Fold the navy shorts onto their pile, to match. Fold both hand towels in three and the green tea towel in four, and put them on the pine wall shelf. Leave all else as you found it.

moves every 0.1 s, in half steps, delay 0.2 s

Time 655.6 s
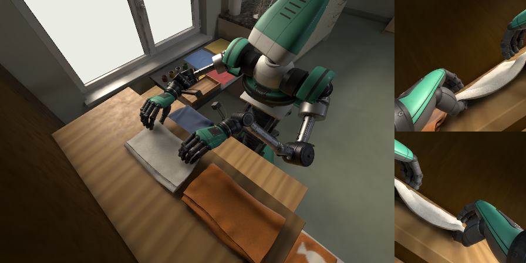C555 R452632345462562432466422448029t515525624i521568626m504569625r488568622l473571609e475670462 L485632315435562456550578538028t515475624i521432625m504432626r487431621l473429609e595673336

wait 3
R503500503 L503498503
R508500507503502499500 L508498507
R512500513 L513498511503500499500
R517498517503502497500 L518498515505498498500
R518498522503500497500 L520498520505498498500
R521496523503500497500 L521498523503500497500
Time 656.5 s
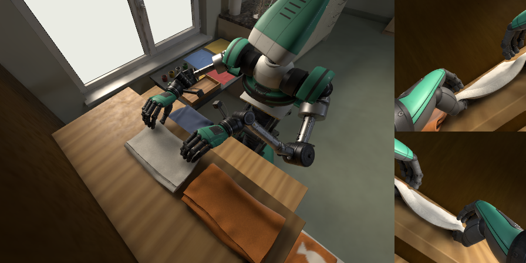C555 R455632348462564434464423447029t515525624i521568626m504569625r488568622l473571609e475670463 L487632317436564457550577540028t515475624i521432625m504432626r487431621l473429609e596674336

R522496525505500498500 L522496525504500495500
R523496524506500496500 L523494524504500495500
R523492524506500496500 L522492525507500494500
R523490524507500494500 L523490524507500494500
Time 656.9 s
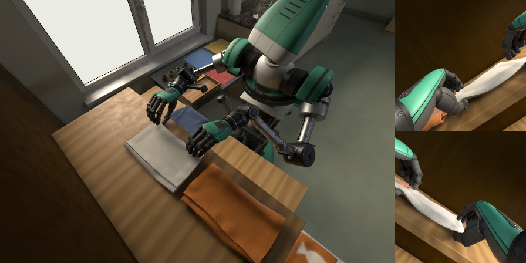C555 R458632352463567435463425445029t515525624i521568626m504569625r488568622l473571609e475669466 L491632322438566458552575541028t515475624i521432625m504432626r487431621l473429609e596674336

R521486523507500492500 L521486525507500494500
R519482522507500492500 L519482522507500492500
R516478519509500493500 L516478519508500490500e489472494
R513476516510500491500 L514476514510500491500
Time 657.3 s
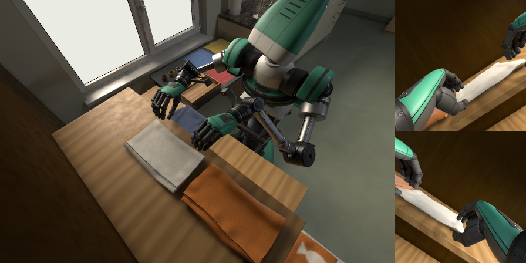C555 R463630357466571438459430442029t515525624i521568626m504569625r488568622l473571609e474667466 L496630327441571461555571545028t515475624i521432625m504432626r487431621l473429609e595672335

R509474510512500490500 L509474510512500490500
R506474507513500488500 L508472507513502488500
R507470505513500488500 L506470507513502488500
R506468507513500488500 L506468507513500488500
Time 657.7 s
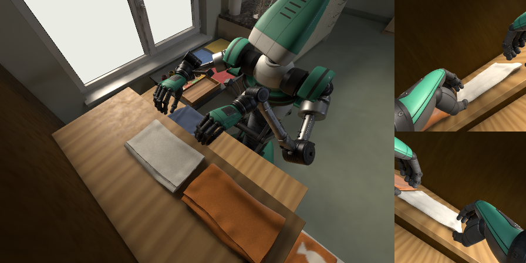C555 R465625359472578444455438436029t515525624i521568626m504569625r488568622l473571609e473662463 L498625329446578468560563550028t515475624i521432625m504432626r487431621l473429609e592666335

R504464506515500489500 L504464506514500486500
R502462505515500489500 L505462504514500486500
R502464501512500490500 L503464503511500489500
R502468501510500491500 L501468503510500491500
